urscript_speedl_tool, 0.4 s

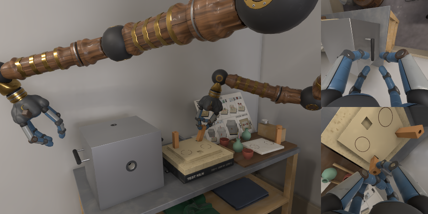R 213 424 1130, -28 96 9, -43 -21 88, 0, tips 0 29 138, 20 0 180, 0 28 179, -20 0 180. L -424 301 780, 40 89 22, -20 32 -93, 47, tips 0 34 179, 34 0 178, 0 -34 178, -34 0 178. Base. Camera 600, -1 26 97, 100 5 0

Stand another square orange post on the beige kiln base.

speedl(in_tool([0.015, 0.017, 0.014, 0.17, -0.18, -0.01]), a=5) # right
rq_move(255) # right
set_thumb([0.000, 0.000, 0.000]) # right
set_index([0.000, 0.000, 0.000]) # right
set_middle([0.000, 0.000, 0.000]) # right
set_ring([0.000, 0.000, 0.000]) # right
speedl(in_tool([-0.001, 0.000, 0.000, 0.00, 0.00, 0.00]), a=5) # left
rq_move(192) # left
set_thumb([0.000, 0.000, 0.000]) # left
set_index([0.000, 0.000, 0.000]) # left
set_middle([0.000, 0.000, 0.000]) # left
set_ring([0.000, 0.000, 0.000]) # left
set_base([0.000, 0.000, 0.000])
